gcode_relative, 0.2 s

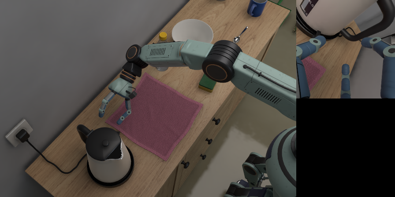R 631 312 123, -7 89 -46, 90 25 35, 74, tips 0 -50 147, 36 21 147, -37 22 147. Camera 155 654 1192, 32 -40 -86, -80 -60 -2

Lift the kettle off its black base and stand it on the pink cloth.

G91 G1 X4.3 Y7.5 Z5.9 A2.7 B6.2 C-4.5 S65.0
M100 (thumb) 0.0 -0.1 0.0
M100 (index) -5.7 -2.9 -1.0
M100 (middle) 3.0 -2.0 -1.0
